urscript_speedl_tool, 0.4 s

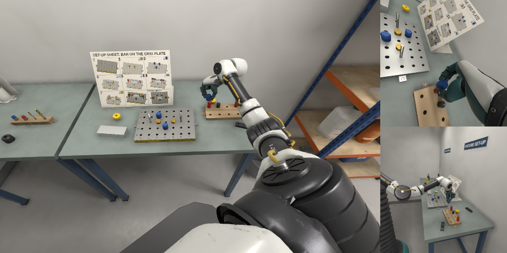R 95 554 656, 0 100 0, -76 0 65, 21, tips 15 28 124, 24 63 125, 6 64 126, -10 41 57, -22 41 52. Base. Head -35 50. Camera 679, 0 77 63, 100 0 0

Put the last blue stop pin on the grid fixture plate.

speedl(in_tool([0.218, 0.164, 0.054, 0.00, -0.01, -0.82]), a=5)
rq_move(239)
set_thumb([0.000, 0.000, 0.000])
set_index([0.000, 0.000, 0.000])
set_middle([0.000, 0.000, 0.000])
set_ring([-0.002, 0.006, -0.004])
set_little([0.000, 0.000, 0.000])
set_base([0.000, 0.000, 0.000])
set_head([0.00, 0.00])
